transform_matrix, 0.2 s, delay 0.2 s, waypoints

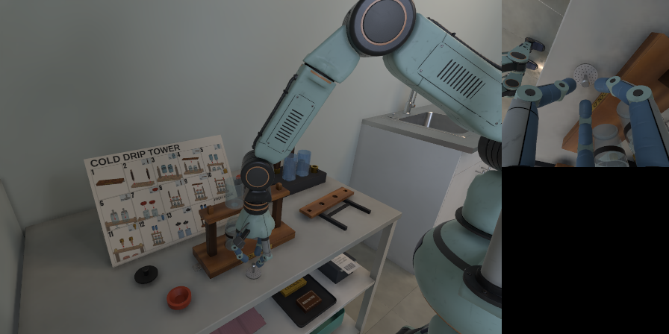R 329 380 58, 0 0 -100, 100 2 0, 28, tips 0 -22 147, 19 11 147, -19 11 147. Base. Camera -106 705 568, 74 -52 -42, -57 -82 3
matrix: -0.019 1.000 -0.005 0.329 1.000 0.019 0.000 0.380 0.000 -0.005 -1.000 0.058; gripper: 0.028; thumb: 0.000 -0.022 0.147; index: 0.019 0.011 0.147; middle: -0.019 0.011 0.147
base: 0.000 0.000 0.000

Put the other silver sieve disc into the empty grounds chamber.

matrix: -0.021 1.000 -0.005 0.329 1.000 0.021 -0.001 0.380 -0.001 -0.005 -1.000 0.042; gripper: 0.017; thumb: 0.000 -0.017 0.147; index: 0.014 0.008 0.147; middle: -0.015 0.008 0.147
